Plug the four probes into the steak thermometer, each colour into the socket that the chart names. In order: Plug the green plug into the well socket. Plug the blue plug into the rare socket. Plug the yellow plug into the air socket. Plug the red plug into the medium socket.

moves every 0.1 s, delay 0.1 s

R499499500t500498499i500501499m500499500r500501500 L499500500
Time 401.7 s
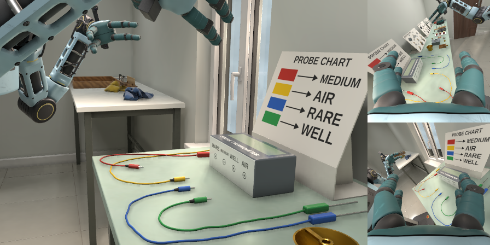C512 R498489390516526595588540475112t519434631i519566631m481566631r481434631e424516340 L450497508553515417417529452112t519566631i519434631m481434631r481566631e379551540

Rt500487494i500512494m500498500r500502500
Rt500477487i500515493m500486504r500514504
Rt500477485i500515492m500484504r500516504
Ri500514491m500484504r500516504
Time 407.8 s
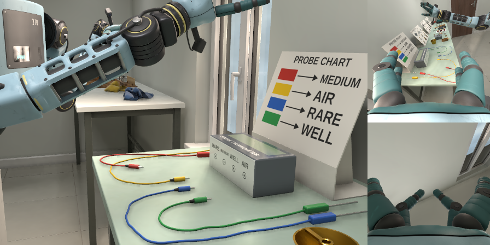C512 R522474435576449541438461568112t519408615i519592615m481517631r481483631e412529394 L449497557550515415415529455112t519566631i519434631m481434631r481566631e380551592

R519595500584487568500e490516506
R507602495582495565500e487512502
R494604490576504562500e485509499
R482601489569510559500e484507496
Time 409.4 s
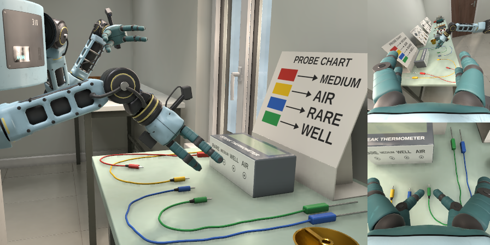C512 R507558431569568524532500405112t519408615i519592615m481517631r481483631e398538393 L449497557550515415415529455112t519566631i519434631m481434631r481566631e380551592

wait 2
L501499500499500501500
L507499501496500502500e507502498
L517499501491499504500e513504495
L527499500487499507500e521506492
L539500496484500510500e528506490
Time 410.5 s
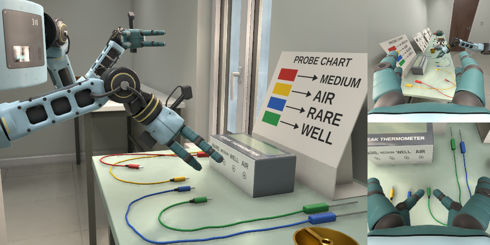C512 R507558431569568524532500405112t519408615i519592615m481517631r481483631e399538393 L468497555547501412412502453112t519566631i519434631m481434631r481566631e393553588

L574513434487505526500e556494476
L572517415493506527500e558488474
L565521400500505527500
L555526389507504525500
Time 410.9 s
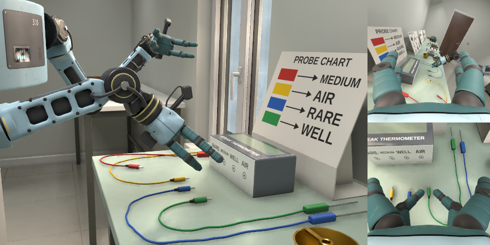C512 R507558431569568523532500405112t519408615i519592615m481517631r481483631e398538393 L494501534540498408413467463112t519566631i519434631m481434631r481566631e413551580

L544532386514502522500e554469472
L535538390520499518500e550464473
L528544403525496512500e546460476
L525547421529492506500e540458477
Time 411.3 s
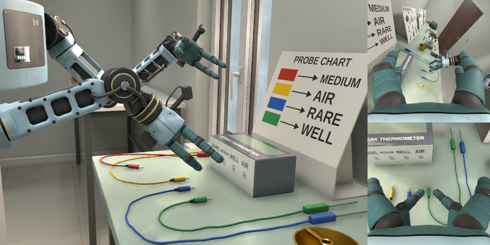C512 R507558431569568523532500405112t519408615i519592615m481517631r481483631e398538393 L512512496533520408423448462112t519566631i519434631m481434631r481566631e433541570

L526547442530490500500e535457479
L528543462530488495500e529457480
R499499501 L531536481528487491500e524459483
L533527495525487489500e519462485
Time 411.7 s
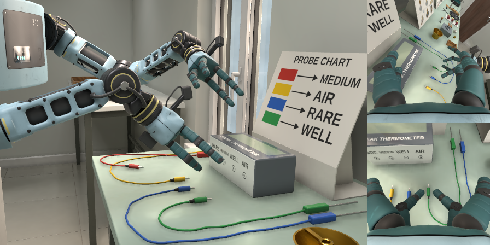C512 R507558431569568524532500405112t519408615i519592615m481517631r481483631e398538393 L522529472539550423430462440112t519566631i519434631m481434631r481566631e445527562

L533518505521488488500e514467488
L530509511517490488500e511472490
L524503512513492489500e507479493
L516500510509494492500e505486494
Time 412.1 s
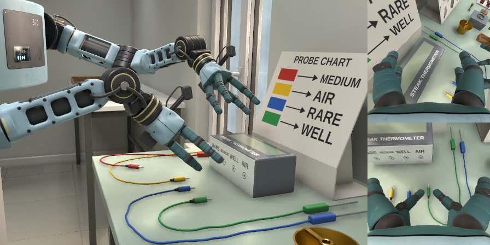C512 R507558431569568524532500405112t519408615i519592615m481517631r481483631e398538393 L534537472555562445436489424112t519566631i519434631m481434631r481566631e451515558

L508500507
L503499504
L500499502501500499500
hold
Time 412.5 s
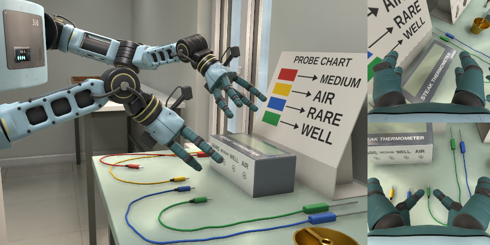C512 R507558431569568524532500405112t519408615i519592615m481517631r481483631e398538393 L538538474562562453440499420112t519566631i519434631m481434631r481566631e452512557

hold
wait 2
L498499502
hold
L498498502
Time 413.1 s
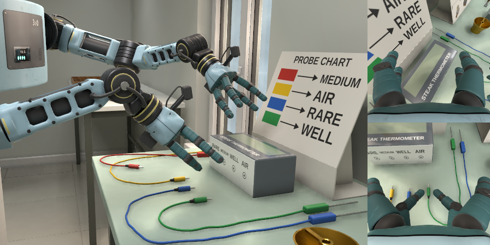C512 R507558431569568524532500405112t519408615i519592615m481517631r481483631e398538393 L538538474562562453440500420112t519566631i519434631m481434631r481566631e452512557

L498499502
hold
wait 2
R498505500501500496500 L499505501t500493500i500507500m500507500r500493500
R496510500503500492500 L499511501t500488500i500512500m500512500r500488500
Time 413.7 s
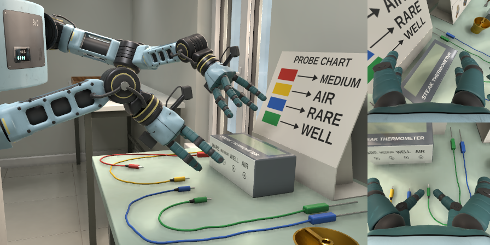C512 R507558431569568524532500405112t519408615i519592615m481517631r481483631e398538393 L538538475562562453440500420112t519566631i519434631m481434631r481566631e452512557

R495514500504500488500 L498517501t500488500i500512500m500512500r500488500
R494515500505500486500 L498521501t500489500i500511500m500511500r500489500
R494515499505500485500 L498522501500499500500t500489500i500511500m500511500r500489500
R495514499505500485500 L499521501t500489500i500511500m500511500r500489500
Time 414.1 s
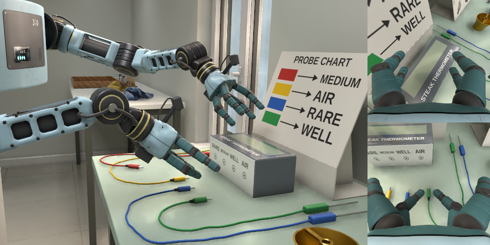C512 R506563431578557527533500405112t519408615i519592615m481517631r481483631e392541393 L538544474563562453440500420087t519551631i519448631m481448631r481552631e451514557

R495514499505500485500 L499520501t500489500i500511500m500511500r500489500
R495514500504500485500 L499518502t500489500i500511500m500511500r500489500
R495515500504500486500 L498515501t500489500i500511500m500511500r500489500
R496515500504500488500 L498513501t500495500i500510500m500510500r500490500
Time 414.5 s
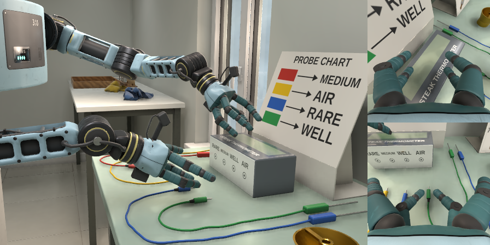C512 R505568430586541530533500406112t519408615i519592615m481517631r481483631e384544394 L538551475563562453440500420061t519537631i519460631m481460631r481540631e450517556

R497514500503500491500 L498510501t500496500i500505500m500505500r500495500
R498512500 L499508501
L499504501t500493499i500507499m500507499r500493499
Lt500499500i500501500m500501500r500499500
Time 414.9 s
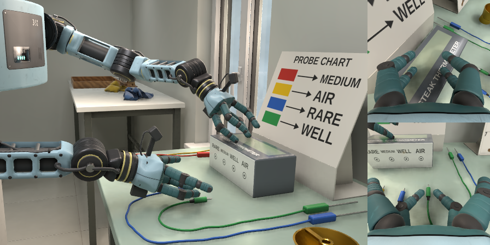C512 R504572430590531531533500406112t519408615i519592615m481517631r481483631e381544394 L538555474563562453440500420049t519532631i519467632m481467632r481533632e450518556

Li500501500m500501500r500499500
hold
Lt500501500
hold
hold
hold
R499499502
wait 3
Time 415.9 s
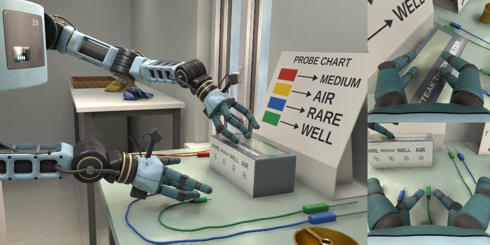C512 R504573430590531531533500406112t519408615i519592615m481517631r481483631e381545395 L538555474563562453440500420046t519531631i519469631m481469631r481531631e450518555

L499500501
L499502501
L499504501
hold
L499504502
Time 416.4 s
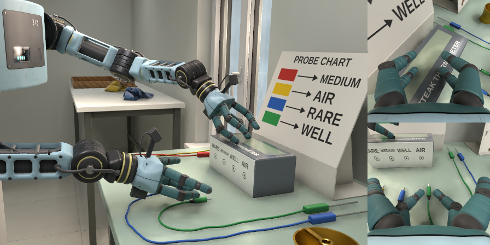C512 R504573430590531531533500406112t519408615i519592615m481517631r481483631e381545395 L538555474563562453440500420046t519531631i519469631m481469631r481531631e450519555

Lr500501500
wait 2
R500501501 L499505502
R500503501 L499506502
R500505501 L499508502r500502500
R500506501
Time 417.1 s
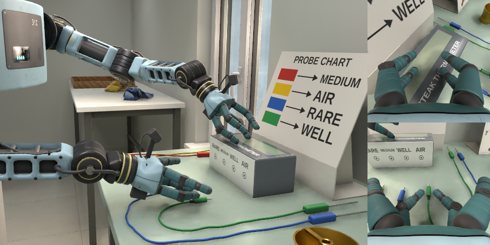C512 R504573430590531531533500406112t519408615i519592615m481517631r481483631e381545395 L538555474563562453440500420046t519531631i519469631m481469631r481531631e450519555

R500506501 L499509502
R501506500
R501506500
R500506501
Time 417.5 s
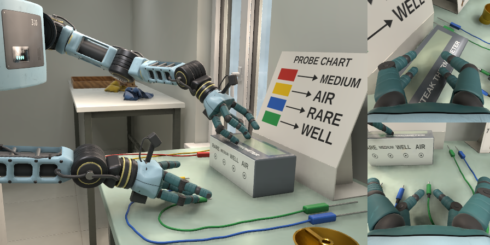C512 R504575430590531531533500406112t519408615i519592615m481517631r481483631e382545395 L538555474563561453440500420046t519531631i519469631m481469631r481530631e450519555

R500506501
R500505501 Lr500503501
R500504500
R500503501
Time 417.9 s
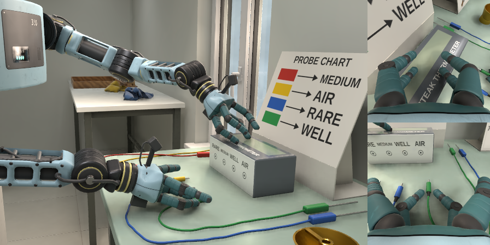C512 R504578430590531531533500406112t519408615i519592615m481517631r481483631e382545395 L538555474564561453440500420046t519531631i519469631m481469631r481530631e450519555

R500503501
R500503501 Lr500504501
R500500501m500499499r500501499
hold
Rm500498499
hold
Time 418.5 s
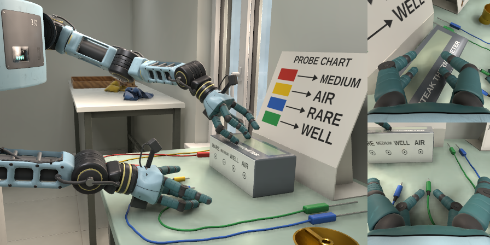C512 R504578430590531531533500406112t519408615i519592615m481517631r481483631e382545395 L538555474563561453440500420046t519531631i519469631m481469631r481530631e450519555

hold
Lm500501500r500505501
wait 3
R500499501
Rm500501501r500499501 Lr500505501
Rm500502501
Rm500501501
hold
Lr500506501
hold
Rm500495500r500505500
Rm500486495r500514495
Rm500486495r500514495
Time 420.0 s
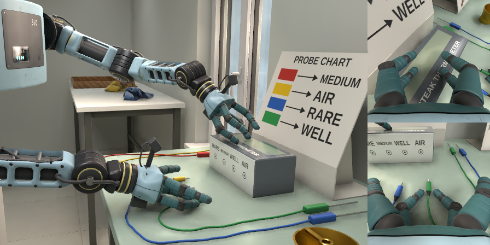C512 R504578430590531531533500406112t519408615i519592615m481516632r481483631e382545395 L538555474563561453440500420046t519531631i519469631m481469631r481531631e450519555

Rm500486494r500514494
Rm500486493r500514493
hold
hold
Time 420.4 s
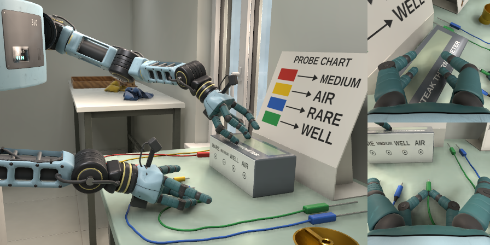C512 R504578430590531531533500406112t519408615i519592615m481508629r481491629e382545395 L538555474563561453440500420046t519531631i519469631m481469631r481531631e450519555

hold
Lm500500501
Lr500507502
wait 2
Lr500507501
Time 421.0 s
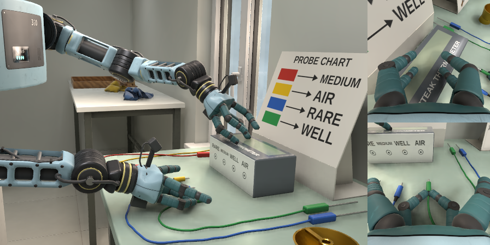C512 R504578430590531531533500406112t519408615i519592615m481508629r481491629e382545395 L538555474563561453440500420046t519531631i519469631m481469631r481531631e450519555

hold
R501501500 Lm500499500
hold
hold
hold
